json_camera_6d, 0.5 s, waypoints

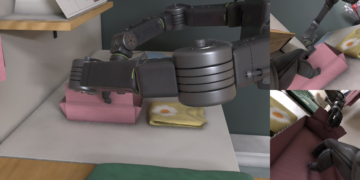R -63 31 1051, -2 95 31, -35 29 -89, 26, tips 13 20 104, 18 59 105, 4 59 105, -11 59 102, -23 60 92. L -75 25 886, 6 70 71, -13 71 -69, 45, tips 16 -32 103, 17 -90 104, 3 -90 105, -11 -90 102, -23 -88 86. Base. Camera 429, -1 -93 -37
{"right": {"position": [-0.063, 0.031, 1.051], "rotation": [0.938, 0.125, -0.323, -0.346, 0.287, -0.893], "gripper": 0.026, "thumb": [0.013, 0.020, 0.104], "index": [0.018, 0.059, 0.105], "middle": [0.004, 0.059, 0.105], "ring": [-0.011, 0.059, 0.102], "little": [-0.023, 0.060, 0.092]}, "left": {"position": [-0.075, 0.025, 0.886], "rotation": [0.990, 0.045, -0.133, -0.125, 0.714, -0.689], "gripper": 0.045, "thumb": [0.016, -0.032, 0.103], "index": [0.017, -0.090, 0.104], "middle": [0.003, -0.090, 0.105], "ring": [-0.011, -0.090, 0.102], "little": [-0.023, -0.088, 0.086]}, "base": [0.000, 0.000, 0.000]}

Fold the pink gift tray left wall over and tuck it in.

{"right": {"position": [-0.063, 0.037, 1.054], "rotation": [0.938, 0.122, -0.324, -0.346, 0.280, -0.896], "gripper": 0.030, "thumb": [0.012, 0.016, 0.105], "index": [0.018, 0.059, 0.105], "middle": [0.004, 0.059, 0.105], "ring": [-0.011, 0.059, 0.102], "little": [-0.023, 0.061, 0.092]}, "left": {"position": [-0.073, 0.017, 0.910], "rotation": [0.990, 0.045, -0.133, -0.134, 0.592, -0.795], "gripper": 0.039, "thumb": [0.015, -0.032, 0.103], "index": [0.017, -0.090, 0.104], "middle": [0.003, -0.090, 0.105], "ring": [-0.011, -0.090, 0.102], "little": [-0.023, -0.088, 0.086]}, "base": [0.000, 0.000, 0.000]}
